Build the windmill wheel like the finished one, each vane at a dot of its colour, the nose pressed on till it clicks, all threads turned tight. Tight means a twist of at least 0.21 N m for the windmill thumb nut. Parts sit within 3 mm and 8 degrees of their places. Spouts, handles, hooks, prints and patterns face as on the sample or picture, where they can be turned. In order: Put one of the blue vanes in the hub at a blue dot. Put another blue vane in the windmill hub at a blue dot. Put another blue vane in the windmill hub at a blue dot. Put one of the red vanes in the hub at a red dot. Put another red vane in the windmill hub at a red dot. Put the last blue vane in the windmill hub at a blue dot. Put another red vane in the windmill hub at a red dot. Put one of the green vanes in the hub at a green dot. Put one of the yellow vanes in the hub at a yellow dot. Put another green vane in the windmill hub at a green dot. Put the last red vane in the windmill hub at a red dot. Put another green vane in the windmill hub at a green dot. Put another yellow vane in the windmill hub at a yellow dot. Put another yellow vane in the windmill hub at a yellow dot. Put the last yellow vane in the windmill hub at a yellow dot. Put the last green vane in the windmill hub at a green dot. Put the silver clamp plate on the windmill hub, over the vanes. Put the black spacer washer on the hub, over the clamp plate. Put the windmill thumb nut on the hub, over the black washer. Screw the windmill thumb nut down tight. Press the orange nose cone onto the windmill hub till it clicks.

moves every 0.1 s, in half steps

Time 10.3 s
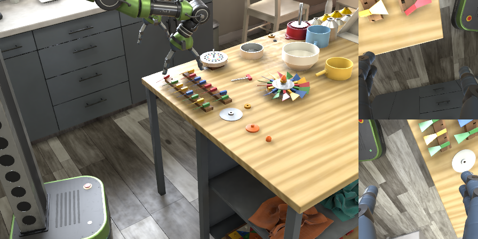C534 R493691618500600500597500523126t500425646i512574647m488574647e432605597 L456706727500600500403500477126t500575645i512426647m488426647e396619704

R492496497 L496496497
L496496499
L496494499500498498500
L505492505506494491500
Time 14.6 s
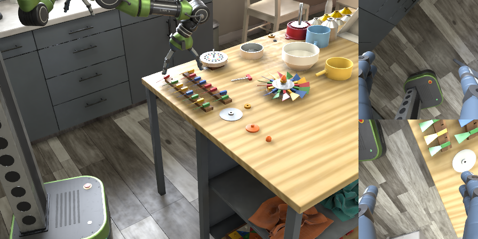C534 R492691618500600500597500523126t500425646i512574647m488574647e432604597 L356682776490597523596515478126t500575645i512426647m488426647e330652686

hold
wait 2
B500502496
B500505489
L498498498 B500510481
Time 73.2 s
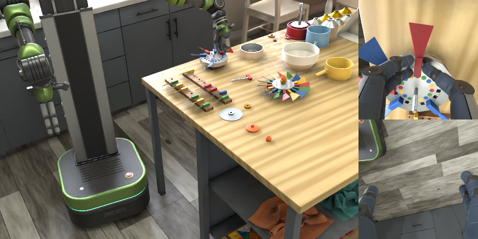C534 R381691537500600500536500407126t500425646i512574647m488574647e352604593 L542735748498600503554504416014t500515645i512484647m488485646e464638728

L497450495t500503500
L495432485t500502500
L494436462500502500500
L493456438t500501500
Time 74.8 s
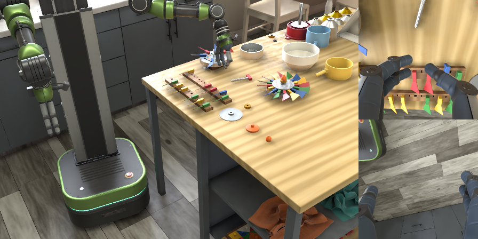C534 R381691537500600500536500407126t500425646i512574647m488574647e352604593 L539723683498600503545504411019t500519645i512483647m488482646e447648705

L490512383500506500500
L491530393
L492556419498504498500
L493576446
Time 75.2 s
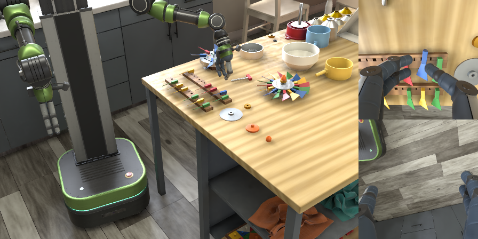C534 R381691537500600500536500407126t500425646i512574647m488574647e352604593 L537728663498600504543504410019t500519645i512483647m488482646e451646699

L495568473
L496548489498500500500
L498524500
hold
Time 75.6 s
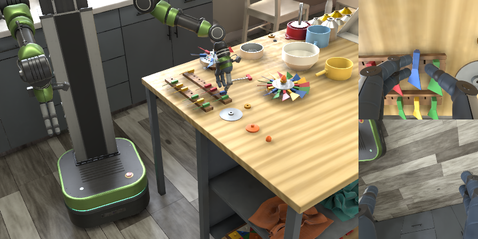C534 R381691537500600500536500407126t500425646i512574647m488574647e352604593 L537738660498600503542504409019t500519645i512483647m488482646e455644697

hold
hold
L493504503
L493514507500498500500
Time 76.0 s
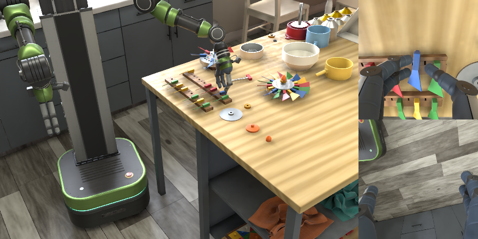C534 R381691537500600500536500407126t500425646i512574647m488574647e352604593 L537739660499600503542503409019t500519645i512483647m488482646e456644697

L490522508
L495524507
L495520503
L498516502
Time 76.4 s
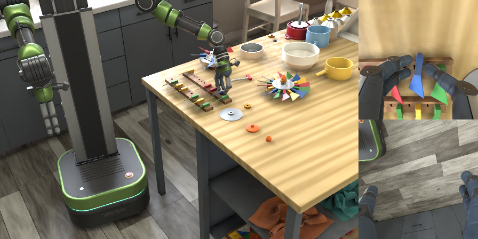C534 R381691537500600500536500407126t500425646i512574647m488574647e352604593 L536743661498600503543504410019t500519645i512483647m488482646e457643696

hold
hold
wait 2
Lt500495500i500506499m500504500
hold
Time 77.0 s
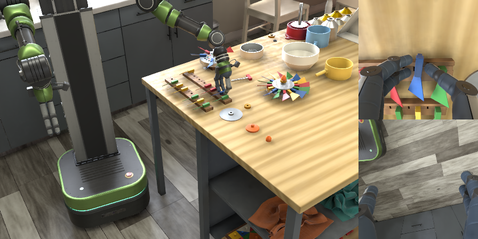C534 R381691537500600500536500407126t500425646i512574647m488574647e352604593 L536744661498600503543504410018t500518645i512483647m488482646e458643696

Lt500495500i500506500m500504500
Lt500495500i500505500m500504500
Lt500499500i500505500m500504500
Lt500498499i500502499m500501500
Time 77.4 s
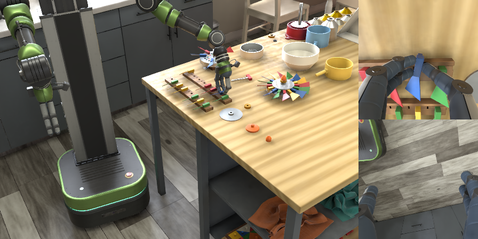C534 R381691537500600500536500407126t500425646i512574647m488574647e352604593 L536744661498600503543504410009t500514646i512489647m488486647e458643696

Lt500495497i500504498m500503498
Lt500490496i500506497m500505498
L498496500t500490496i500507497m500506497
L498492502
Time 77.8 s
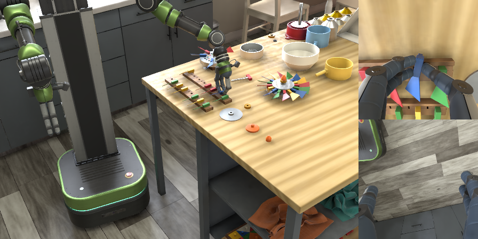C534 R381691537500600500536500407126t500425646i512574647m488574647e352604593 L536744661498600503543504410008t500512645i512489647m488487646e458643696

L498478502i500508497m500507498
L498458502
L497436504500504500500
L496420509500510500500
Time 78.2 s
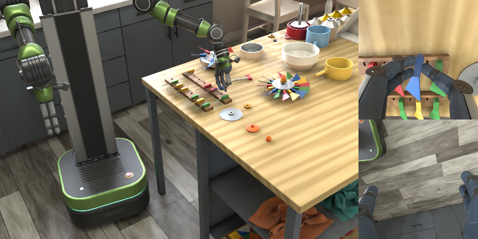C534 R381691537500600500536500407126t500425646i512574647m488574647e352604593 L536736661499600503542503409007t500512645i512489647m488487646e454645697

L498418520500526500500
L500426535500548500500
L503444549500568500500
L506464560500584500500
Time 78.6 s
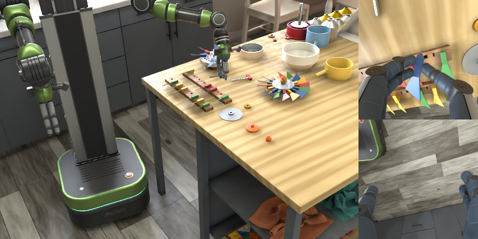C534 R381691537500600500536500407126t500425646i512574647m488574647e352604593 L537725667500600504513504401007t500512645i512489647m488487646e452646700

L507482566500592500500
L504492568500596502500
L504496568500598502500
L504496568500598502500
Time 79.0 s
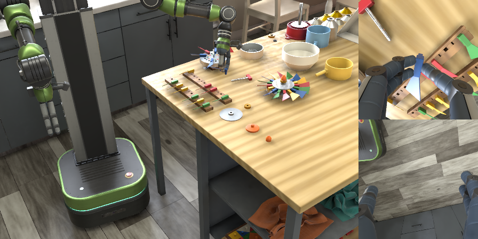C534 R381691537500600500536500407126t500425646i512574647m488574647e352604593 L538724679502600503457504410007t500512645i512489647m488487646e461642702

L504498568500598500500
L504498568500596500500
L504498568500596500500
L504496568502596500500
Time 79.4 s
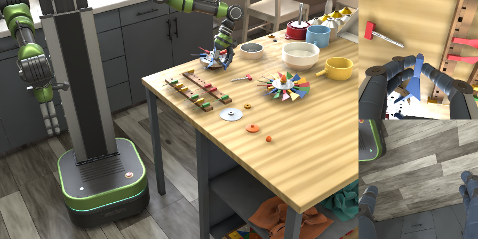C534 R381691537500600500536500407126t500425646i512574647m488574647e352604593 L539724691504600501414504449007t500512645i512489647m488487646e471637704

L504496568502598500500
L502496567502598500500
L504496568500598500500
L504496568500598500500
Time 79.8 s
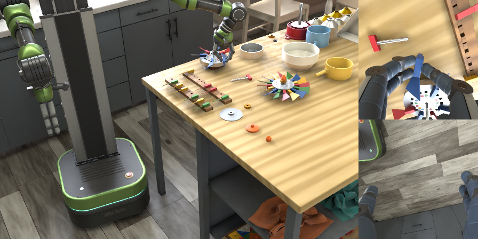C534 R381691537500600500536500407126t500425646i512574647m488574647e352604593 L541724702504600499400504505007t500512645i512489647m488487646e476634705

L504496568502598500500
L502498567502598500500
L502498567502598500500
L504498568500596500500
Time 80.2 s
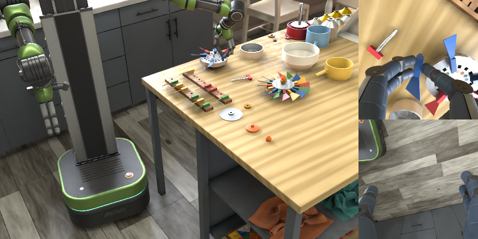C534 R381691537500600500536500407126t500425646i512574647m488574647e352604593 L542723714503600497420504560007t500512645i512489647m488487646e474635706

L504498568500596500500
L504498568500598498500
L505498566502598498500
L504498568502598498500
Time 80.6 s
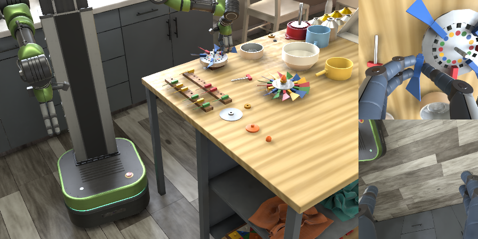C534 R381691537500600500536500407126t500425646i512574647m488574647e352604593 L543723726501600496466504594007t500512645i512489647m488487646e467639709

L503498563502592498500
L502498559500584498500
L500508545500566498500
L501522531500544498500
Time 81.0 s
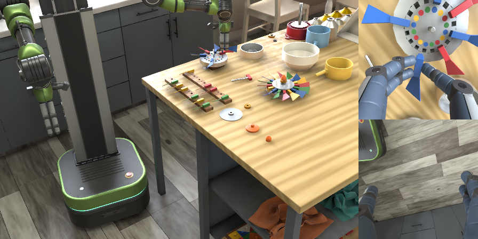C534 R381691537500600500536500407126t500425646i512574647m488574647e352604593 L544724735499600496513504599007t500512645i512489647m488487646e460643711

L499536516500524500500
L499538508
L497528504t500492497m500507497
L498516502
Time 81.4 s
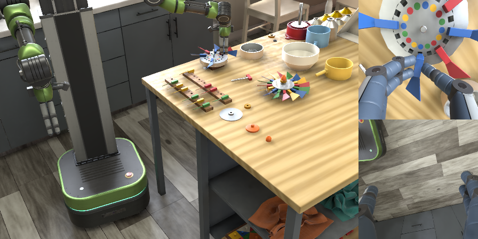C534 R381691537500600500536500407126t500425646i512574647m488574647e352604593 L544730737498600496520504598007t500512645i512489647m488487646e461642712

L496504501500500498500
hold
hold
L498498500
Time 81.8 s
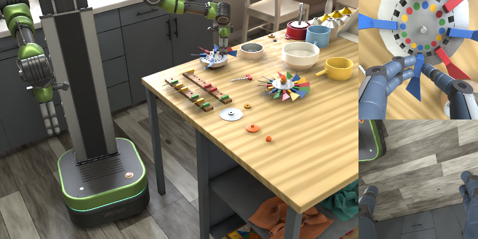C534 R381691537500600500536500407126t500425646i512574647m488574647e352604593 L544731737499600496521504598007t500512645i512489647m488487646e461642712

hold
L500498500500498500500
L498498500500496500500
L498498502500492500500
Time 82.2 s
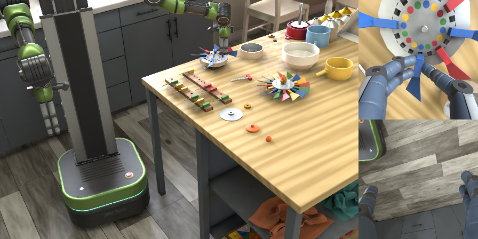C534 R381691537500600500536500407126t500425646i512574647m488574647e352604593 L544731737499600496519504598007t500512645i512489647m488487646e461642712

L498498502500490500500
hold
L498498500500494500500
hold
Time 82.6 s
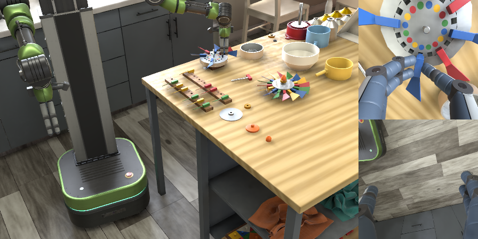C534 R381691537500600500536500407126t500425646i512574647m488574647e352604593 L544731737499600497515504599007t500512645i512489647m488487646e462642712

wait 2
L498498502
L498500502498500500500
L498502502
L498504502
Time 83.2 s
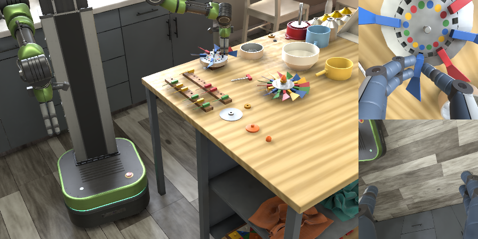C534 R381691537500600500536500407126t500425646i512574647m488574647e352604593 L544731737499600496514504599007t500512645i512489647m488487646e463642712

L498506502
L498508502
L498510502
L498510502
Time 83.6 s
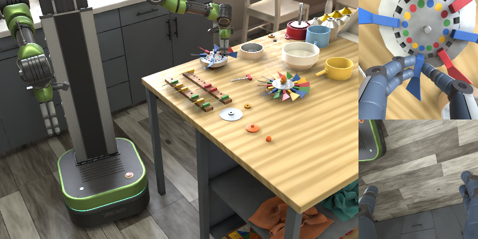C534 R381691537500600500536500407126t500425646i512574647m488574647e352604593 L544733737499600496514504599007t500512645i512489647m488487646e464641712

L498512502
L498512502
L498508502
L498506502
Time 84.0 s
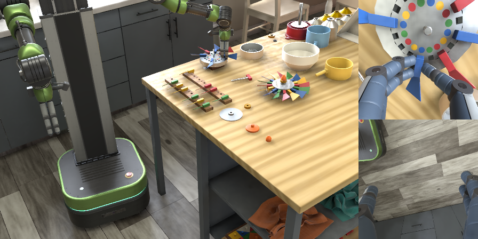C534 R381691537500600500536500407126t500425646i512574647m488574647e352604593 L544735737499600496514504599007t500512645i512489647m488487646e465640713

hold
hold
L498500500
hold
hold
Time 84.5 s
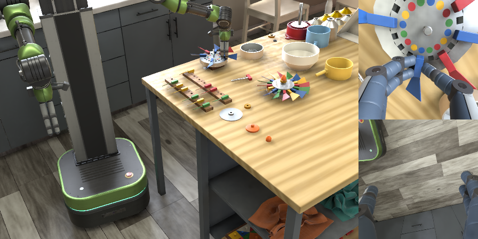C534 R381691537500600500536500407126t500425646i512574647m488574647e352604593 L544736737499600496514504599007t500513645i512489646m488487646e465640713

Lt500496499i500504498m500503499
L498498500t500499500i500500501m500500501
L498496500t500501500i500498500m500498500
L498494500t500503500i500497500m500497500
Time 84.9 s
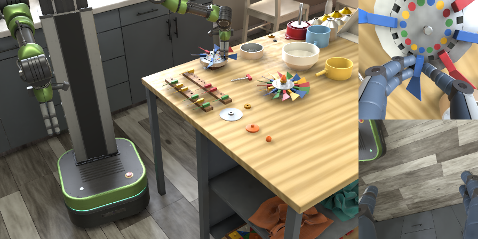C534 R381691537500600500536500407126t500425646i512574647m488574647e352604593 L544735737499600496514504599011t500514645i512487647m488486647e465640713

L498486502t500504499i500496499m500496499
L496476501
L494464497500498500500t500502500i500496500m500499500
L492460488500496500500t500502500
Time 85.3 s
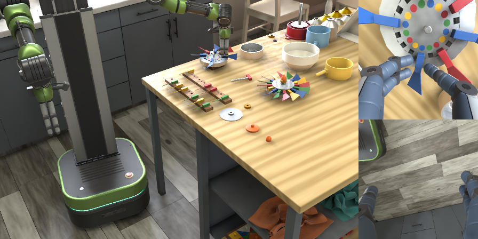C534 R381691537500600500536500407126t500425646i512574647m488574647e352604593 L544731736499600496513504599017t500518645i512483646m488483646e463641712

L483468469500488500500t500501501m500500501
L475482447500480500500
L463494420500472500500t500501500m500499500
L457498401500466500500
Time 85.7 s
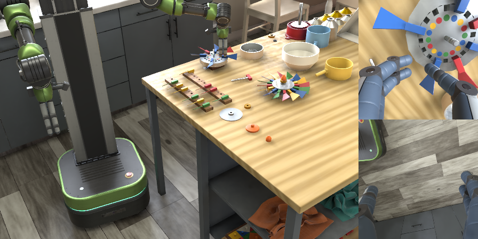C534 R381691537500600500536500407126t500425646i512574647m488574647e352604593 L540728726500600496501504600019t500519645i512482647m488482647e458644709

L451500390500462500500
L449498385500460500500
L447498385500460502500
L447498385500460502500
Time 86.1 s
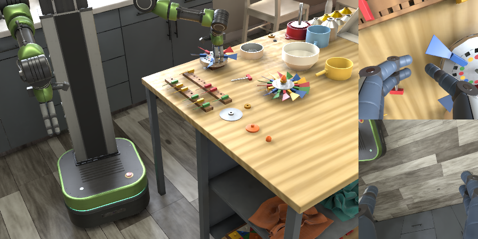C534 R381691537500600500536500407126t500425646i512574647m488574647e352604593 L531729706501600497477503597020t500519645i512482647m488482646e453646703

L449498385500460502500
L449498385500460500500
L452500392498462500500
L456506405498466500500
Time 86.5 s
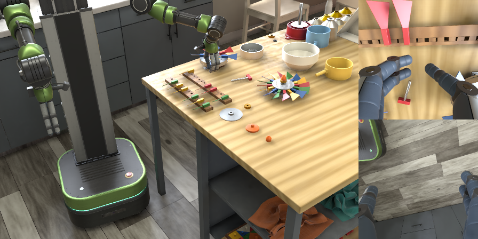C534 R381691537500600500536500407126t500425646i512574647m488574647e352604593 L523729686502600497455503589020t500519645i512482647m488482646e451646698

L466524427498474502500
L476542451498482502500
L486546475
L494538491
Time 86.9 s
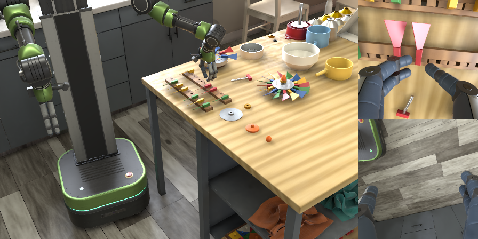C534 R381691537500600500536500407126t500425646i512574647m488574647e352604593 L519736678502600497446503584020t500519645i512482647m488482646e454645694

L496522499
hold
hold
hold
L498506500500498500500
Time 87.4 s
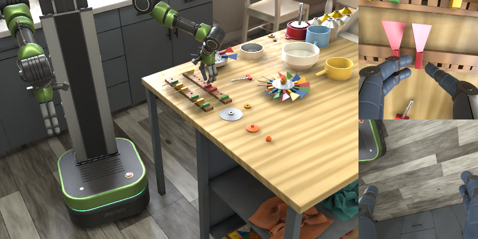C534 R381691537500600500536500407126t500425646i512574647m488574647e352604593 L519738678502600497446504584020t500519645i512482647m488482646e455644693

L498516500
L500524500
L498526502
L500522502
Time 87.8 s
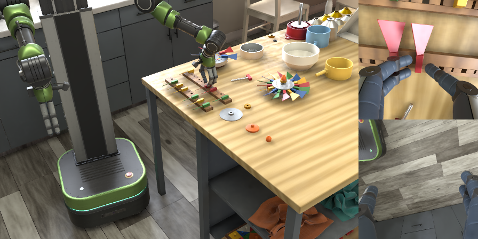C534 R381691537500600500536500407126t500425646i512574647m488574647e352604593 L520741677502600497445503584020t500519645i512482647m488482646e458643692

L498516502
hold
hold
hold
Lt500497500i500504500m500504500
